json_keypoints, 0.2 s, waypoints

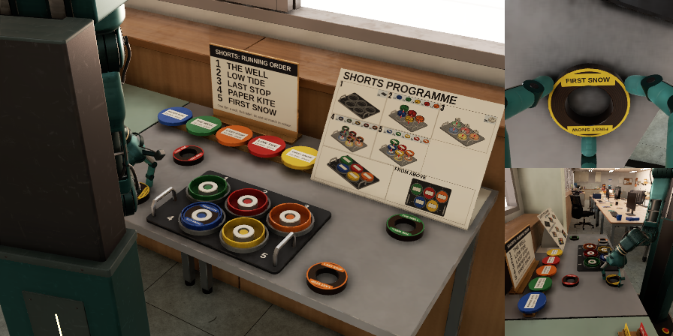R 390 128 20, 0 0 -100, -84 54 0, 84, tips 0 -50 153, 44 25 152, -44 25 152. Base. Camera -874 -559 954, 81 24 -53, 26 -96 -2
{"arm": {"points": [389.6, 128.2, 140.1, 433.8, 99.7, 20.3, 346.6, 156.4, 19.8], "thumb": [0.0, -49.7, 152.6], "index": [43.5, 25.1, 152.4], "middle": [-44.1, 25.5, 152.4]}, "base": [0.0, 0.0, 0.000]}

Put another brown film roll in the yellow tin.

{"arm": {"points": [389.6, 128.6, 139.2, 426.7, 104.7, 19.5, 353.6, 152.2, 19.0], "thumb": [0.0, -39.7, 151.2], "index": [28.8, 16.5, 150.0], "middle": [-29.7, 16.8, 150.0]}}
